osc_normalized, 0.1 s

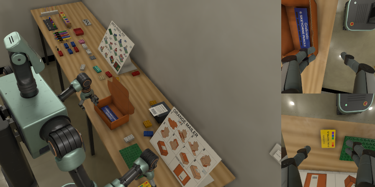R 406 -362 853, 0 0 -100, 1 100 0, 93, tips 0 -55 145, 12 54 146, -12 54 147. L 432 258 902, 8 0 -100, -100 5 -8, 66, tips 0 42 146, 12 -41 146, -12 -41 147. Base. Camera -103 -817 2158, 49 53 -69, 78 -63 6

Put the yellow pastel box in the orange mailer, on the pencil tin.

[0.001, 0.003, -0.056, -0.001, 0.002, -0.014, -0.36, 0.000, 0.043, 0.001, 0.000, -0.033, 0.002, 0.000, -0.034, 0.000, 0.000, 0.000, 0.000, 0.000, 0.000, 0.000, -0.06, 0.000, 0.000, 0.000, 0.000, 0.000, 0.000, 0.000, 0.000, 0.000, 0.000, 0.000, 0.000]
